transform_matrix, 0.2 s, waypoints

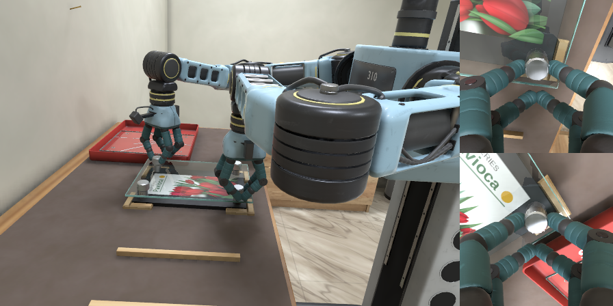R 555 -107 816, 1 -1 -100, 81 -58 1, 19, tips 19 -17 130, 19 18 131, -19 5 127, -19 -7 127. L 364 67 814, 0 0 -100, -99 -15 0, 18, tips 19 18 130, 19 -17 130, -19 -6 127, -19 6 127. Base. Camera 410 653 1118, -3 -94 -35, -100 1 7
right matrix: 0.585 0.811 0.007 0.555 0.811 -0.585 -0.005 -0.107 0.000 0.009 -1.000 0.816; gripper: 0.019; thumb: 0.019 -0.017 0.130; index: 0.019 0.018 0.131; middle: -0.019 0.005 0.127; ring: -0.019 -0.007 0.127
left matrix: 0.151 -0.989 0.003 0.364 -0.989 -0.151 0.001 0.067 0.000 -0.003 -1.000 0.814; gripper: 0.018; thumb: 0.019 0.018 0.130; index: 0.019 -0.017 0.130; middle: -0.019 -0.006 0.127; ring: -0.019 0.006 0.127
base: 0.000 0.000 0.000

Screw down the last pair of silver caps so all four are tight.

right matrix: 0.941 0.338 0.008 0.548 0.338 -0.941 -0.003 -0.100 0.007 0.006 -1.000 0.816; gripper: 0.004; thumb: 0.018 -0.006 0.126; index: 0.019 -0.003 0.123; middle: -0.019 0.000 0.124; ring: -0.019 -0.001 0.125
left matrix: -0.436 -0.900 0.002 0.374 -0.900 0.436 -0.001 0.066 0.001 -0.002 -1.000 0.814; gripper: 0.004; thumb: 0.018 0.005 0.126; index: 0.019 0.001 0.123; middle: -0.019 0.000 0.123; ring: -0.019 0.000 0.123
